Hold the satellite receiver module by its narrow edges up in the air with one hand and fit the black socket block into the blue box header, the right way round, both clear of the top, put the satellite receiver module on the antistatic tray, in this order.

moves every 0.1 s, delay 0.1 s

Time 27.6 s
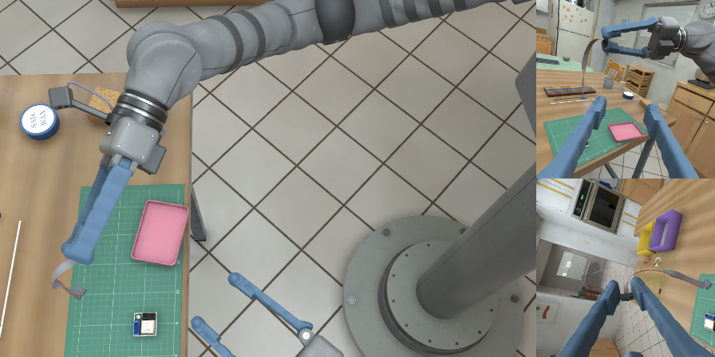C567 R445670298462525411458581541016e527691406 L485691290423502564564491577056e604688201

R487502483516491516500
R486503483516491516500
R486502484516492516500
R486502483516492516500 L500500500
R486502484516492517500
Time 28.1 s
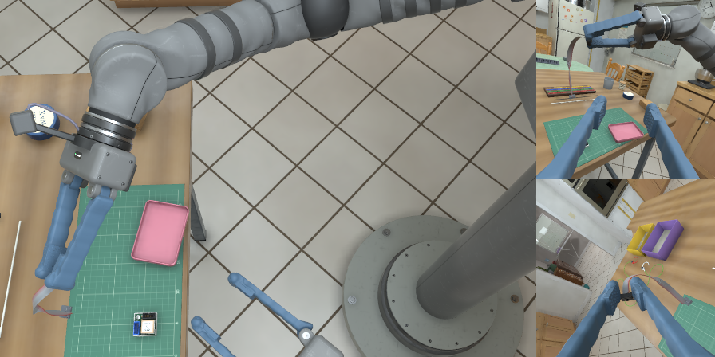C567 R439671290467537413435557550016e522677398 L485691290423503564564492577056e604688201

R486502483516491517500
R486502484516491517500
R486502484516492516500
R486502484516492516500
R486503484516492516500
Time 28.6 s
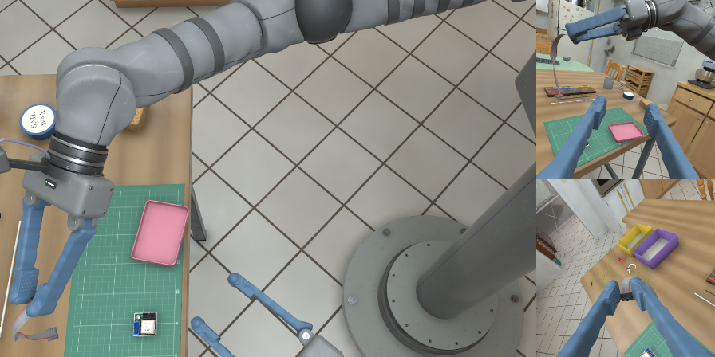C567 R433672283468549419418528549016e519663386 L485691290423503564564491577056e604688201

R486506484515492516500
R488514487513494514500
R492531492510496510500
R496547499506498506500
R502558509
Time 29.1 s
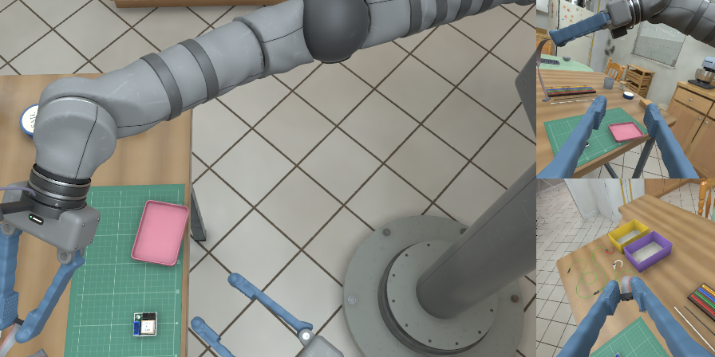C567 R428679278465557426410502544016e522651370 L485691290423503564564491577056e604688201

R508561518
R513560527
R517559532
R518556535e507553548
R518552536
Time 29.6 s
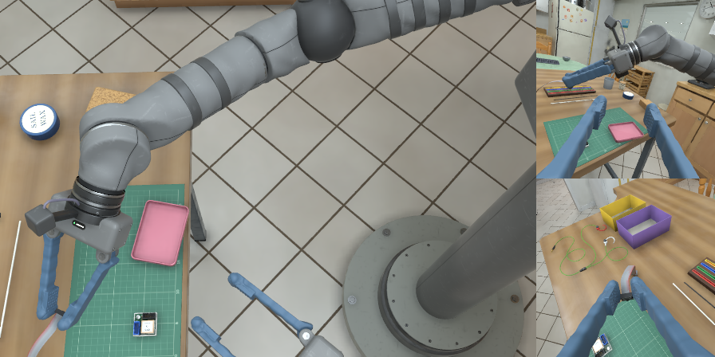C567 R432704287464557426410499544016e521672384 L485691290423503564564491577056e604688201

R517547535
R517543535
R517540534
R516536532
R512530525
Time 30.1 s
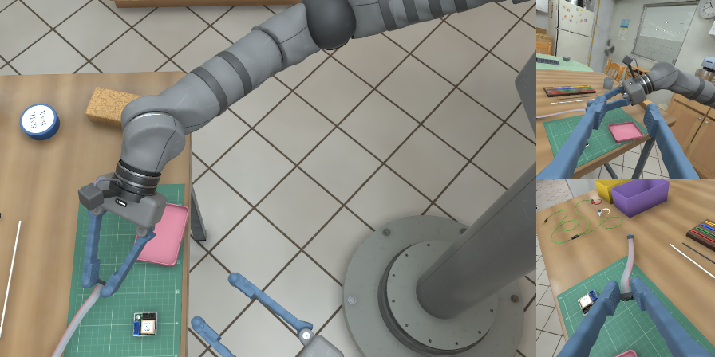C567 R440723302464557426410500544016e527689402 L485691290423503564564491577056e604688201

R508524516
R505519509
R502515505
hold
hold
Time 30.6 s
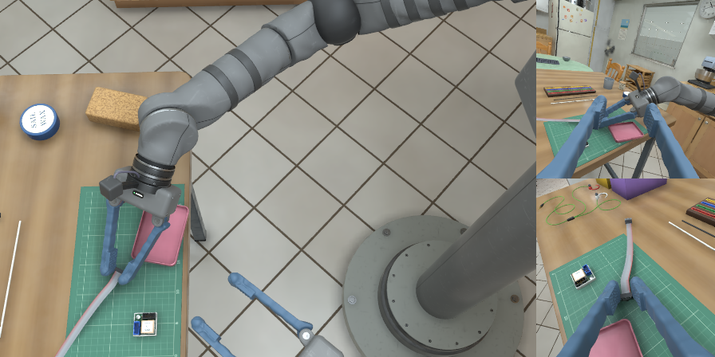C567 R442733308465557426410500543016e530695409 L485691290423503564564491577056e604688201

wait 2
R500501499
R500501499500500500516
hold
R500501500
hold
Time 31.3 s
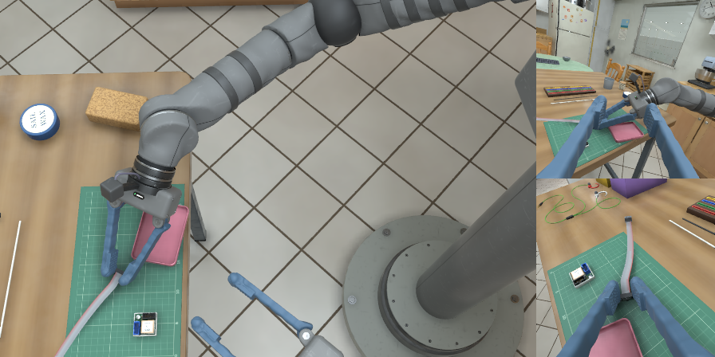C567 R442733308465557426410500543018e531696408 L485691290423503564564491577056e604688201

R500499501
R500489500
R501479500500499500524
R503474496500497500500
R506477491500493500500
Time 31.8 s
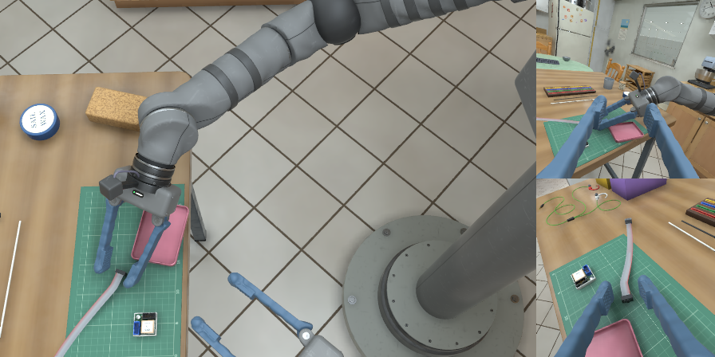C567 R442731308465557426410500543048e530695409 L485691290423503564564491577056e604688201

R512486483500487500500
R517493476500482500500
R520499471500478500500
R521500470500477500500
R522501469500476500500
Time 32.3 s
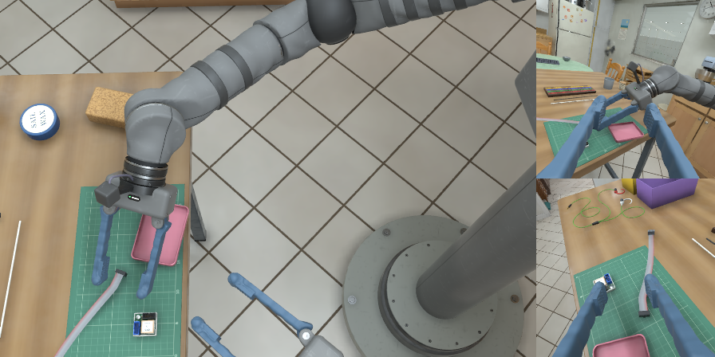C567 R448725301479557421403500525056e527690404 L485691290423503564564491577056e604688201

R521500471500477500500
R515500480500484500500
hold
hold
R500500500
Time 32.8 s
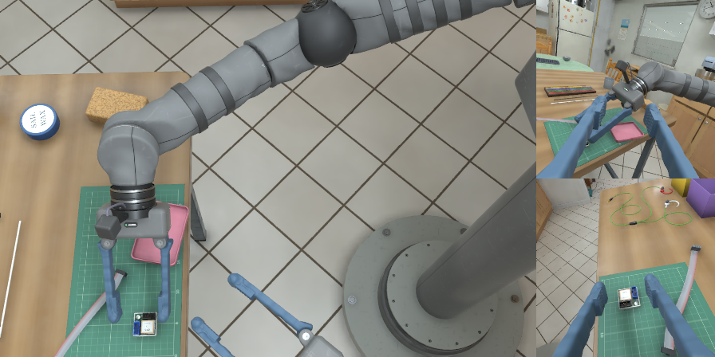C567 R455725290502557418400500498056e524682389 L485691290423503564564491577056e604688201

hold
hold
R500508498
R500516496
R500521494
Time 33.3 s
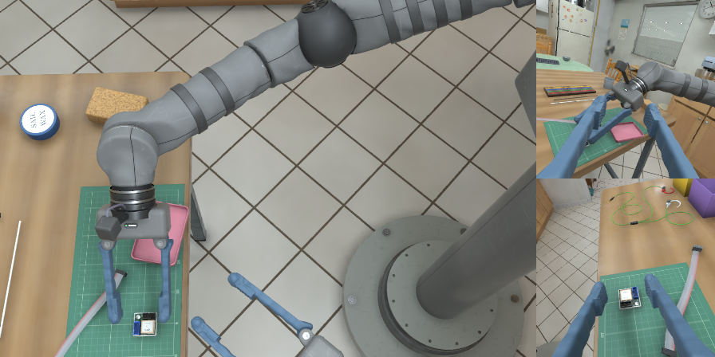C567 R455725290502557418400500498056e524682388 L485691290423503564564491577056e604688201

R499520494
R499516496
R500512497
R500507498
hold
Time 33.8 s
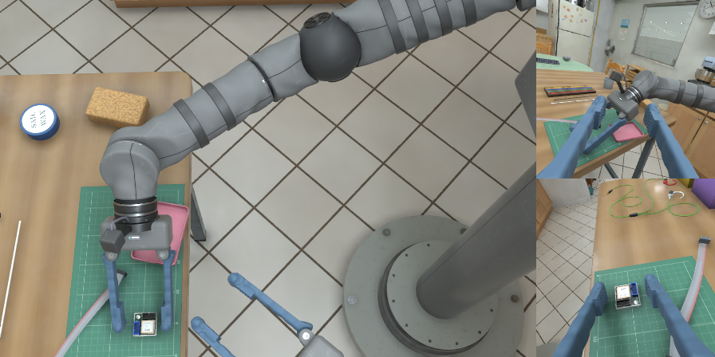C567 R455733288502557418400500498056e525683382 L485691290423503564564491577056e604688201

hold
hold
R500501500500499500460
R500501500500499500490
R500501500500500500460
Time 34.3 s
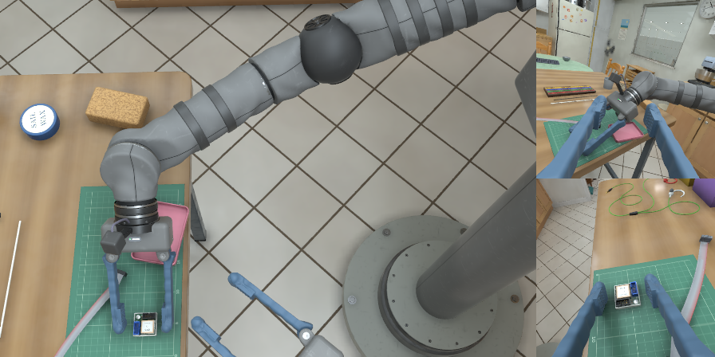C567 R455734288502557418400500497056e526683382 L485691290423503564564491577056e604688201

R500501500500500500460
R500500500500500500490
R500500500500500500490
R501501500500500500460
R500500500500500500463
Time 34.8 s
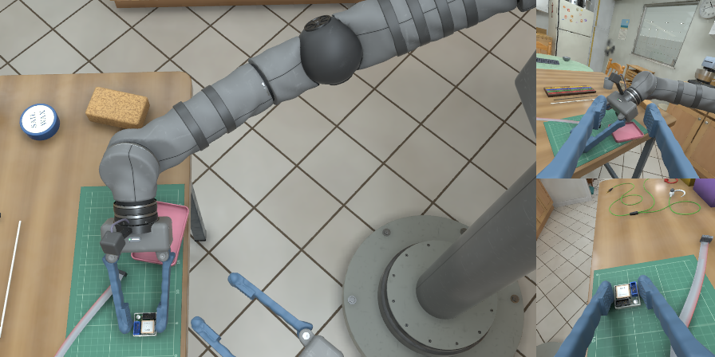C567 R455734288502557418400500497035e526682381 L485691290423503564564491577056e604688201

hold
hold
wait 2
R500489500
R500478501500501499500
R502468503499505497500
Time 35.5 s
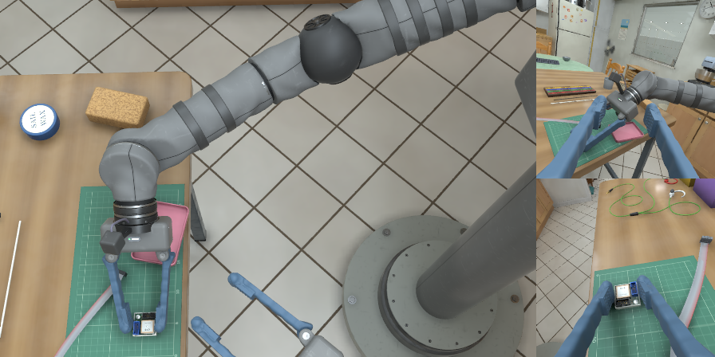C567 R455732288502557418400500497035e525682381 L485691290423503564564491577056e604688201

R504465505499508493500
R507464509498512490500e500512540
R509464511497515488500e502512540
R510464513496517486500
R510464513496518486500
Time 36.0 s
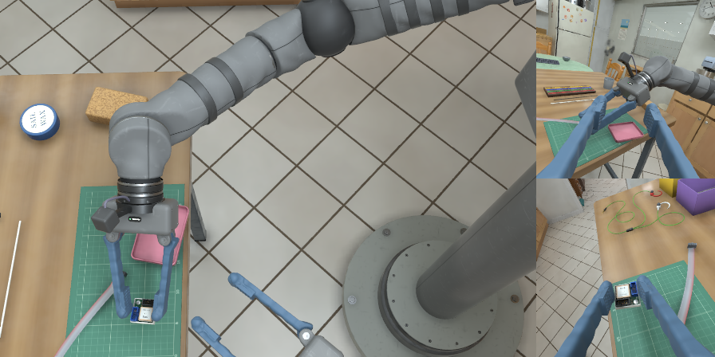C567 R457718291496556417401511513035e525685395 L485691290423503564564491577056e604688201

R510464513496518485500
R511464513497518486500 L499500500
R510464513497518485500 L494501505
R510464513497518486500 L488501510
R510464513497518485500 L483502514
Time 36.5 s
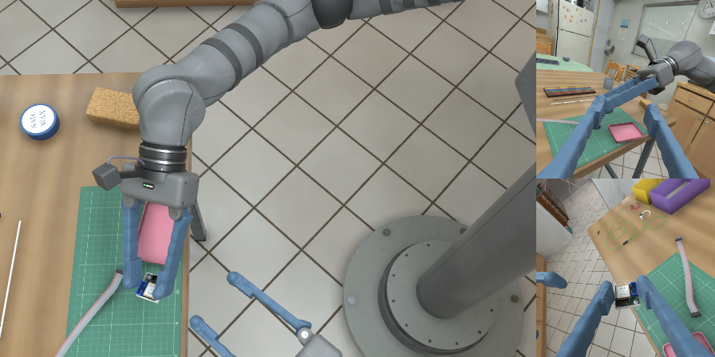C567 R461702297485554417413532537035e526686410 L484691291423503564564491576056e604689202

R510464513497518485500 L481501515
R510464513497518485500 L481501515
R509466512497517487500 L482502514
R507476509498512491500 L487501510
R503488505499506495500
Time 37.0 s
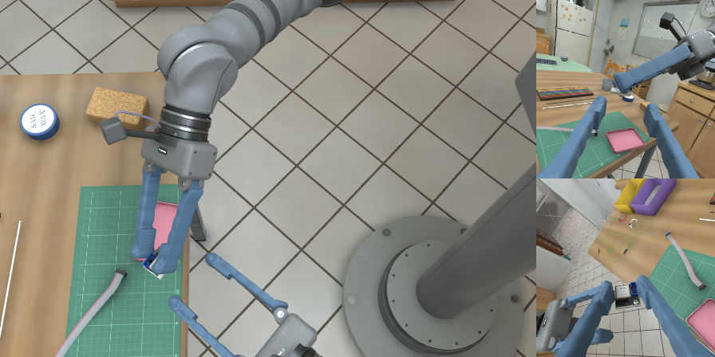C567 R465687302474555420434550556035e526683418 L477692298423503564564491576056e597697209

R501496501
hold
hold
hold
L491500506
L483500513
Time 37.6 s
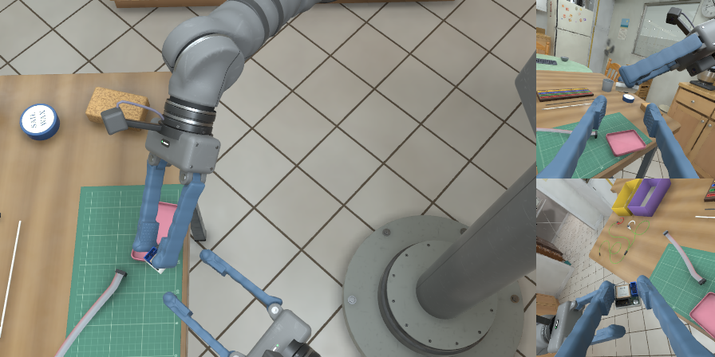C567 R466685303474555421437552557035e525681419 L476692298423503564564491577056e595698211

L476500518
L476500518
L480499514
L486500510
hold
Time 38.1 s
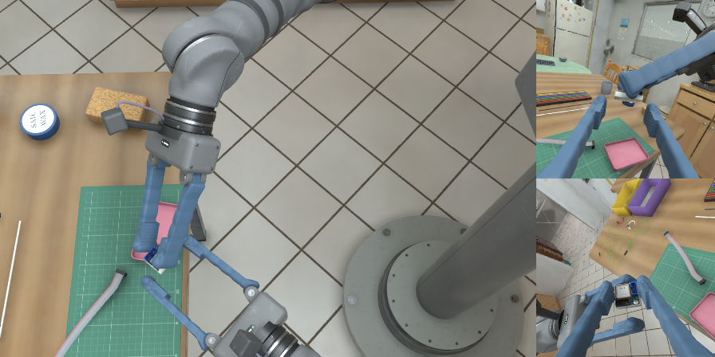C567 R466685303474555421437552557035e525681419 L467692304423502564564491576056e587701217

L497500502
hold
hold
hold
L500500500499500500460
L500500500499500500460
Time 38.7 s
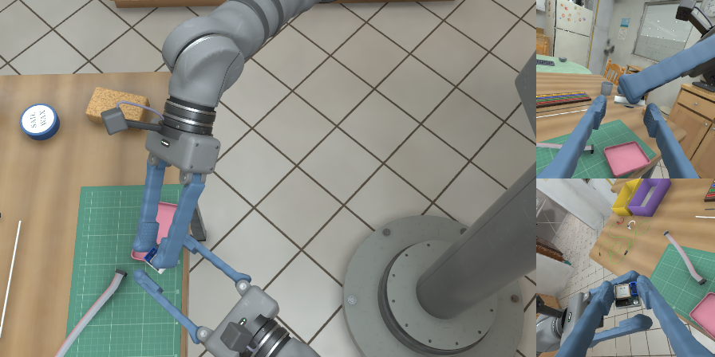C567 R466685303474555421437552557035e525681419 L465692306423503564564491577056e585701219

L500500500500500500460
hold
L500500500500500500460
L500500500500500500490
L500500500500500500490
